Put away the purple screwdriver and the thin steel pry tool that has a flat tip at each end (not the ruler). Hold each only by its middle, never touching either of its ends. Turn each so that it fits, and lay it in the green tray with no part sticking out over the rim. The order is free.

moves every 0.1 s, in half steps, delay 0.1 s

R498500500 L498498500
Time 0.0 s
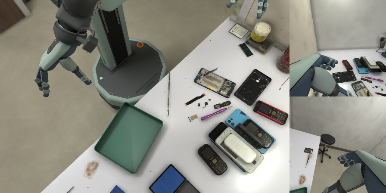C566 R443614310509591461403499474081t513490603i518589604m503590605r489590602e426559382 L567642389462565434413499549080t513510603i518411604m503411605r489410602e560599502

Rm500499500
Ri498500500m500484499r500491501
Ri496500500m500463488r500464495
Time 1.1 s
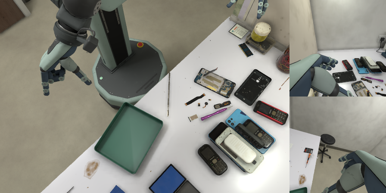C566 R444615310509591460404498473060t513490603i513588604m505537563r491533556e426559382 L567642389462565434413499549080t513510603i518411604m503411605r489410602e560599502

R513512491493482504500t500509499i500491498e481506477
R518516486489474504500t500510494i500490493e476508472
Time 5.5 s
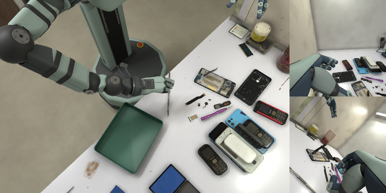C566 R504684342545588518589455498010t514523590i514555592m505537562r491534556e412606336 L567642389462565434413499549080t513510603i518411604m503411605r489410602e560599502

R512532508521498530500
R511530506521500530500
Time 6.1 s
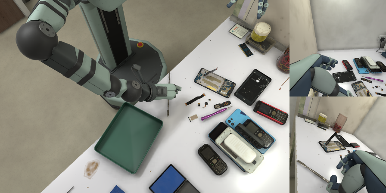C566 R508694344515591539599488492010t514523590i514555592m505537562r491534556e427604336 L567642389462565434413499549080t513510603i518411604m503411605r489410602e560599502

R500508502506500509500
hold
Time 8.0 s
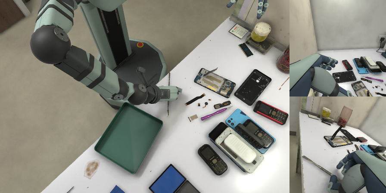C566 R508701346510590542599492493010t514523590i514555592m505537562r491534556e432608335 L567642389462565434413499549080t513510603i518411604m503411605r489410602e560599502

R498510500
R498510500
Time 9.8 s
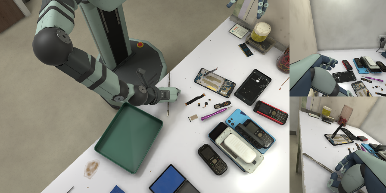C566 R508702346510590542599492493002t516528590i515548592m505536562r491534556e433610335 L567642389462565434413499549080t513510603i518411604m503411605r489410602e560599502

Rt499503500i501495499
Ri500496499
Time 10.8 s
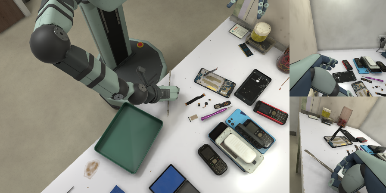C566 R508698346510590542599492493000t515530590i517542592m505537558r491534552e431605336 L567642389462565434413499549080t513510603i518411604m503411605r489410602e560599502

R498462502
R498464500
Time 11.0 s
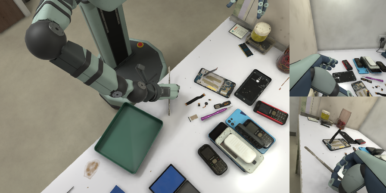C566 R508695346510590542599492493000t515530590i517542592m505537558r491534551e430604336 L567642389462565434413499549080t513510603i518411604m503411605r489410602e560599502

R498470500
R498480500
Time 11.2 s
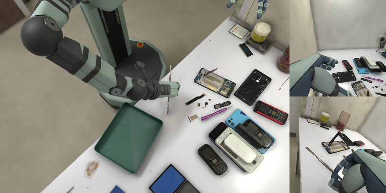C566 R508690346510590542599492493000t515530590i516543592m505536557r491535551e428600338 L567642389462565434413499549080t513510603i518411604m503411605r489410602e560599502

hold
hold
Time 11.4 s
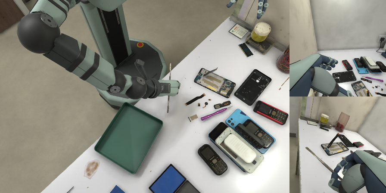C566 R508689346510590542599492493000t515530590i516543592m505536557r491535551e428600338 L567642389462565434413499549080t513510603i518411604m503411605r489410602e560599502

R495490495499504494500
R489482488498506488500
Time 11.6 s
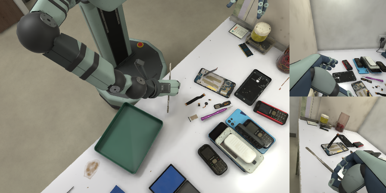C566 R508689346510590542599492493000t515530590i516543592m505536557r491535551e428600338 L567642389462565434413499549080t513510603i518411604m503411605r489410602e560599502

R481474479496510480500
R474472473495516475500
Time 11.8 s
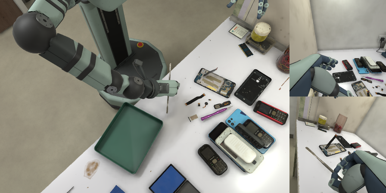C566 R507686344517590540599486490000t515530590i516543592m505536557r491535551e422600337 L567642389462565434413499550080t513510603i518411604m503411605r489410602e560599502

R468472466494520471500
R468476462494520471500
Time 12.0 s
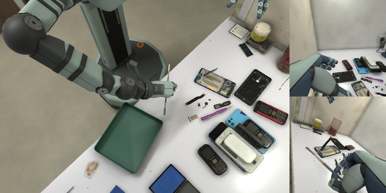C566 R504683341529589537596476484000t515530590i516543592m505536557r491535551e413602337 L567642389462565434413499550080t513510603i518411604m503411605r489410602e560599502

R467480458492522473500
R464486456493522475500
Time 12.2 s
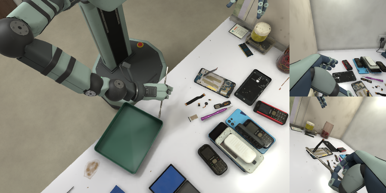C566 R501680336541585532591465477000t515530590i516543592m505536557r491535551e405605337 L567642389462565434413499550080t513510603i518411604m503411605r489410602e560599502

R460490453493524477500
R457492448494528481500
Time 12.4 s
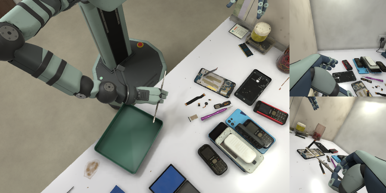C566 R498679332549583527586458472000t515530590i516543592m505536557r491535551e402607337 L567642389462565434413499550080t513510603i518411604m503411605r489410602e560599502

R455496442498532488500e438532515
R453498438503534495500e448524517
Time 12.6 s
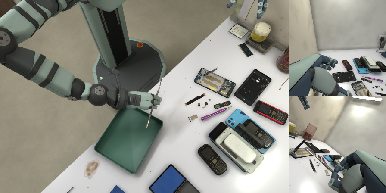C566 R493678324559579518578450462000t515530590i516543592m505536557r491535551e391613340 L567642389462565434413499550080t513510603i518411604m503411605r489410602e560599502

R455502440509532504500e464506515
R458504443511530514500e480492512
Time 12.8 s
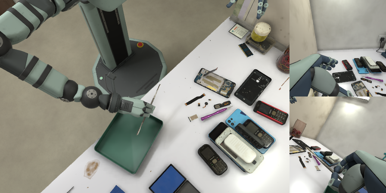C566 R488678317561578512572451451000t515530590i516543592m505536557r491535551e386614341 L567642389462565434413499550080t513510603i518411604m503411605r489410602e560599502

R460504447514528518500e492478510
R463506450516528519500e505472505
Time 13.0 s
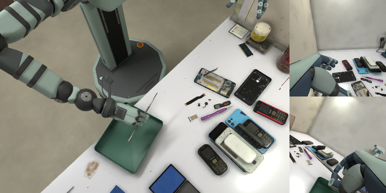C566 R484679312559580509570455444000t515530590i516543592m505536557r491535551e385613342 L567642389462565434413499550080t513510603i518411604m503411605r489410602e560599502

R468510453517524521500
R471514459519520521500
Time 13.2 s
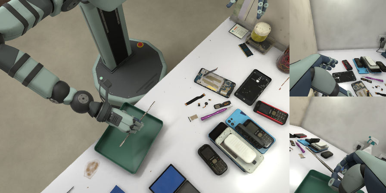C566 R479680305553584509565466432000t515530590i516543592m505536557r491535551e386608343 L567642389462565434413499549080t513510603i518411604m503411605r489410602e560599502

R477518470519516521500
R483520479521512520500
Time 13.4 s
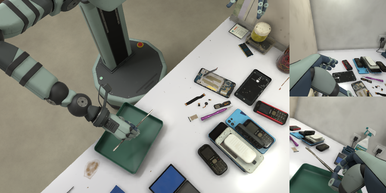C566 R477682301549587511563474427000t515530590i516543592m505536557r491535551e387607343 L567642389462565434413499549080t513510603i518411604m503411605r489410602e560599502

R492518489518506517500
R498516498511502512500
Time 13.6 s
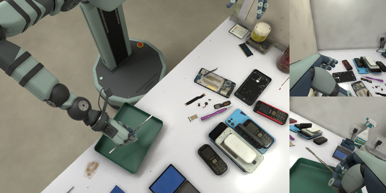C566 R474685299541590517561487422000t515530590i516543592m505536557r491535551e393603342 L567642389462565434413499549080t513510603i518411604m503411605r489410602e560599502

hold
hold
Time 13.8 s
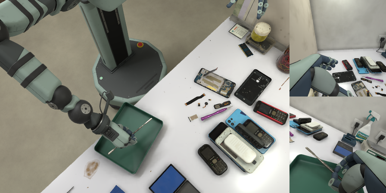C566 R474686299538590519561491421000t515530590i516543592m505536557r491535551e394603341 L567642389462565434413499549080t513510603i518411604m503411605r489410602e560599502

R498498502500500500500
hold
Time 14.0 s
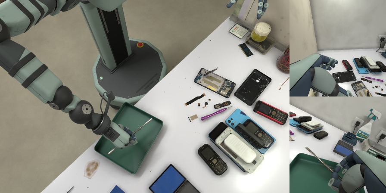C566 R474687299538590520561492421000t515530590i516543592m505536557r491535551e394603341 L567642389462565434413499549080t513510603i518411604m503411605r489410602e560599502

R500500502
R507510503
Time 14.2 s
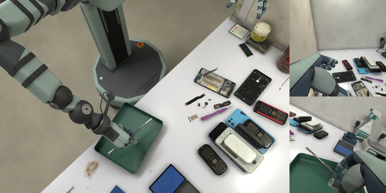C566 R474687299538590520561492421000t515530590i516543592m505536557r491535551e395603341 L567642389462565434413499549080t513510603i518411604m503411605r489410602e560599502

R511524504500498500500
R509536504
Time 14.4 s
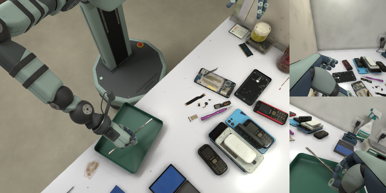C566 R475688299538590520561492421000t515530590i516543592m505536557r491535551e395603340 L567642389462565434413499549080t513510603i518411604m503411605r489410602e560599502

R505540505
R501540504
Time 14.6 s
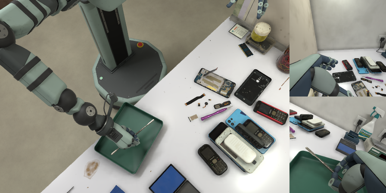C566 R476692299538590520561492421000t515530590i516543592m505536557r491535551e397605339 L567642389462565434413499549080t513510603i518411604m503411605r489410602e560599502

R500534502
R500526502
